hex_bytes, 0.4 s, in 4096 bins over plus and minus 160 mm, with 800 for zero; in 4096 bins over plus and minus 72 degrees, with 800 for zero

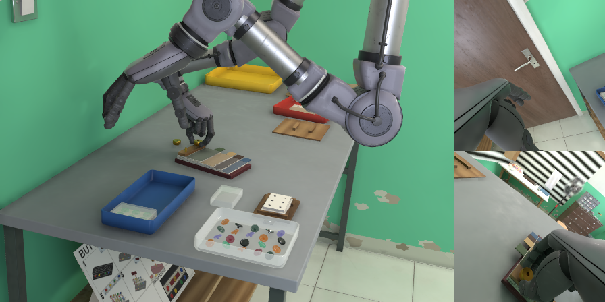R -44 579 1610, 0 100 0, 93 0 -36, 18, tips 15 30 124, 22 63 125, 5 62 125, -11 40 63, -27 38 57. L -110 309 944, 0 100 0, 100 0 0, 96, tips 15 12 123, 26 -105 124, 5 -106 125, -16 -106 122, -40 -102 103. Base. Camera 626, 2 35 94, 100 -6 0

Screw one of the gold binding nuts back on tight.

80580A80B809801CBDF9480A82A7FB7F97EE7FC8007E47F37FF8007DF7FF8007E3800800800800800800000800800800800800800800800800800800800800800800800800800
